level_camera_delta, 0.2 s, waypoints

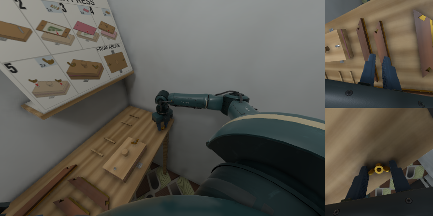R 1 493 449, 0 100 0, 81 0 59, 39. L -319 388 34, 38 88 28, -72 48 -50, 14. Base. Camera 510, 0 61 79, 100 0 0

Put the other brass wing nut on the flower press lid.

R500500500500500500494 L500500500 B500500500
